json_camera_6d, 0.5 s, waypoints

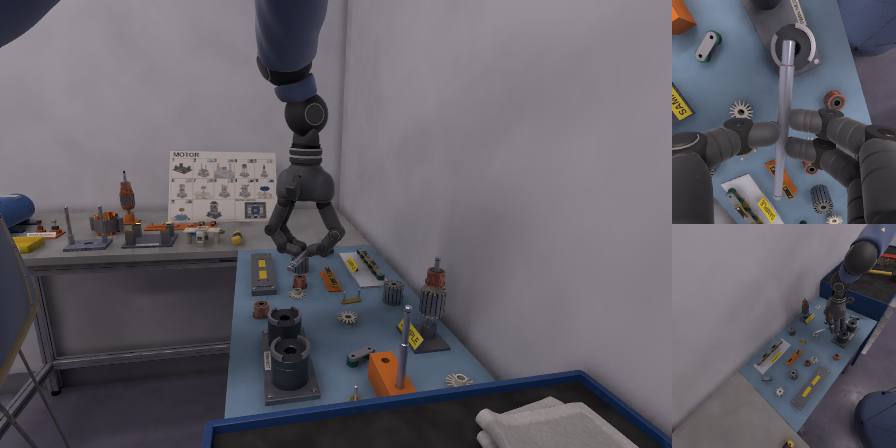R -61 59 714, -4 96 28, -96 -11 26, 5, tips 0 -15 158, 15 12 159, -15 12 160. Base. Camera 417, 4 -96 -28
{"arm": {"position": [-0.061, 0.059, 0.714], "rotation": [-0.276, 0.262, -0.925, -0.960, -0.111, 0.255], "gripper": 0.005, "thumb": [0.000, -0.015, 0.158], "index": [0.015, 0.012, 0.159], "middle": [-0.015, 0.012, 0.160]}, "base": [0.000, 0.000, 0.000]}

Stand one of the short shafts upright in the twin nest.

{"arm": {"position": [-0.084, 0.103, 0.665], "rotation": [-0.608, 0.199, -0.769, -0.793, -0.198, 0.576], "gripper": 0.000, "thumb": [0.000, -0.010, 0.155], "index": [0.015, 0.008, 0.157], "middle": [-0.015, 0.008, 0.157]}, "base": [0.000, 0.000, 0.000]}
